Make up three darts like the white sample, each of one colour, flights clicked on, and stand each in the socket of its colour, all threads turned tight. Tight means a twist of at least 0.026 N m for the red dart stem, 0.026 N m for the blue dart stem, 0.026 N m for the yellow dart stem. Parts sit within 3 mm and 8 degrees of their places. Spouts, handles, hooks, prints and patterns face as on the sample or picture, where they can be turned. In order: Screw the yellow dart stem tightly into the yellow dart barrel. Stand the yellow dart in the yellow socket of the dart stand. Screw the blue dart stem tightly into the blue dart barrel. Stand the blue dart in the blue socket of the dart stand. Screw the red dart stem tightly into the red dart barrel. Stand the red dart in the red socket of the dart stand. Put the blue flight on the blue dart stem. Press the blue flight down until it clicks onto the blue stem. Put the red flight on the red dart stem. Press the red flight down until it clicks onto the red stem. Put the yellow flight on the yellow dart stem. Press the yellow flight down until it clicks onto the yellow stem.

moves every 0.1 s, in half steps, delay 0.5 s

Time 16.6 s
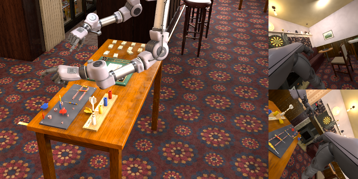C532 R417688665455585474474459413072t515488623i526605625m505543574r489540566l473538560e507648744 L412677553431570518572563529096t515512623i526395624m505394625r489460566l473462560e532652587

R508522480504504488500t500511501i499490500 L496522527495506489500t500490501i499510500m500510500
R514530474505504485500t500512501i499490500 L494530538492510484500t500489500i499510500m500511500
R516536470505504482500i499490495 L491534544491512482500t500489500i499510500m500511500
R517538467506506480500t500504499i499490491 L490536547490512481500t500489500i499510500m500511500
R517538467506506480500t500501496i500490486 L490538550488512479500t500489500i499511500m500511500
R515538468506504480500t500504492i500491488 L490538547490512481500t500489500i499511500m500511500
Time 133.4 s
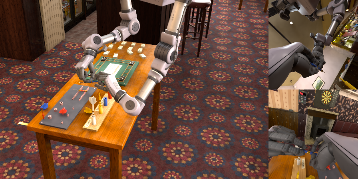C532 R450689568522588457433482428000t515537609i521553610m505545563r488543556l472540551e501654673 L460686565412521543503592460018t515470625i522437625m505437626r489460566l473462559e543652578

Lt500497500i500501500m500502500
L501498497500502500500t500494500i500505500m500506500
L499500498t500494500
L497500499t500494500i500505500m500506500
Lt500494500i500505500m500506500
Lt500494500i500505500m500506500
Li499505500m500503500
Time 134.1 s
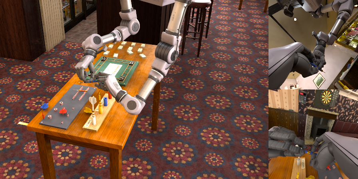C532 R450689568522588457433482429000t515537609i521553610m505545563r488543556l472540551e501654673 L460686565411521542505593464018t515469625i522437625m505437626r489460566l473462559e544652580

Lt500496499i500503500m500503499
L498502501t501492497i500502499m500505497r500500499
L498502501497500502500t501488496i500503498m500507496r500500497l500500497
L498500501476506511500t501490496
L500500500454514521500i500502499m500506497r500500497
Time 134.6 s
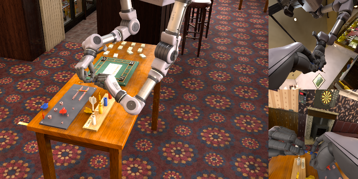C532 R450689568522588457433482429000t515537609i521553610m505545563r488543556l472540551e501654673 L460685565412521542505593464001t515461625i521445625m505445627r489460566l473462559e543652579

L499500496430520532500r500500497l500500498
L499502496416524536500t500491497i500503499l500500498
Ri499487490 L499502498408526539500r500500497l500500498
L499500498407526540500t500490497r500499497l500499498
L499498498404528539500t499489496i500505498m500506497l500499498
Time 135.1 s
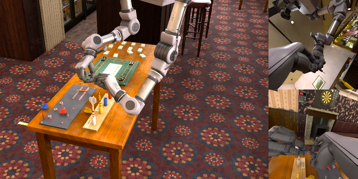C532 R450689568522588457433482428000t515537609i521553610m505545563r488543556l472540551e501654673 L460686566412521542498588453000t515459625i521447625m505446626r489460563l473462557e543652578

Rt504510495i499490493 L499498498406528535500t498489496r500499498l500499498
Rt504506497i500494496 L499498498406528535500t498489496r500499498l500499498
Rt504508496i499493495 L499496498408528534500t498490496l500499498
Rt504507497i500494496 L500496500423524529500r500499499
L500496500441518522500
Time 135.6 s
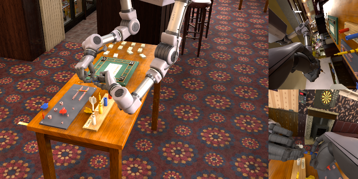C532 R450689568522588457433482428000t514537609i521553610m505545563r488543556l472540551e501654673 L460686565413525543462522410000t518458624i521445625m505447625r488459559l473462554e542650571

L502498499467510512500
Rt502508496i499493495 Lt496494498i500505499m500501500r500499499
Rt502509495 Lt496493497i500506498
Rt502511494i499491494 L500500500500500500500t496492497
Lt495496498i500504498m500499500
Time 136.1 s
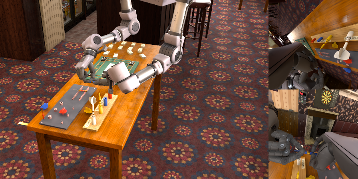C532 R450689568522588457433482428000t515537609i521553610m505545563r488543556l472540551e501654673 L459685564415532541448446434000t520455623i521445625m505451623r488458556l472460551e548653578

Rt503512494i499490493 Lt496497499i500503499
Rt504515492i499488491 L502500499t499499500i500501500m500500501
Ri499487491 L503500498t501500500i500500501m500500501
Rt504516492 L506498498t500501500i500499500m500499500
L508498497
Rt504518490i499485489 Lt498501499i500499499m500497499
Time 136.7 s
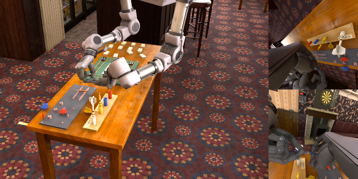C532 R450689568522588457433482429000t515537609i521553610m505545563r488543556l472540551e501654673 L459685564415533540449434445000t521455623i521445625m505451623r488457555l472460551e550654581

Rt504519488i499483487 L506500498t498502499i500497499m500495500
Rt505521487i499482486 L503500501t496508500i501493500m500489501r500501503l500501502
Rt505522486i499481485 L500502500501500502500t494512501i501492500m500485502r500503506l500501504
R500498500499494498500 L499504503504500509500t493512500i500496500m500486502r500502507l500501504
R503500498499486496500 L502506503508500519500t495508500i500501500m500495501r500502506l500501505
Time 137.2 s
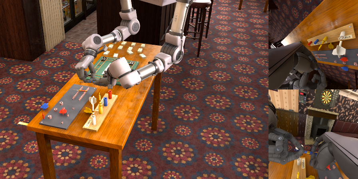C532 R450689568522588457433482428000t516537609i521554610m505545563r488543556l472540551e501654673 L460685564414533540449434445000t522457624i521443626m505451624r488457555l472460551e550654581

R504500495498478494500 L506506506509498525500t499501500i500502500m500501500r500501505l500501504
R504500492499468491500 L507502507510498527500m500503500l500501504
R504498492498464489500 L508502509512496526500r500500502
R504498492498464489500 L507502507515496523500
R506500491498464489500 L509502506516494525500
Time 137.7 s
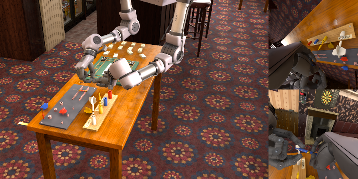C532 R450689568523587457434482427000t515538609i521554610m505545563r488543556l472540551e500654673 L460685564414530540451433444017t516468624i522436625m505436625r489459561l473461554e551654581

R506500491498464489500 L506502506516492528500
R508498490498462489500 L504504507517490530500
R506498491498464489500 L503504508518490531500
R506500491498464489500 L503504508518488534500
R508500490498464489500 L503504508516486535500
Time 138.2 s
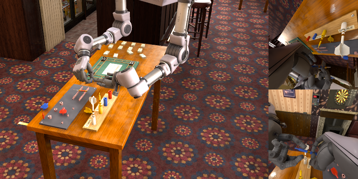C532 R452689567541584465455485412000t515538609i521554610m505545563r488543556l472540551e488655670 L462685566408505540468431436017t515469624i522437625m505437625r489460566l473462559e557655583

R508498490499464491500 L502504506514484536500
R507498488499464491500 L499504506512480540500
R507500488498464489500 L497504507509480542500
R508500490498466489500 L497506507505480540500
R506500491500472493500 L495504503502484532500
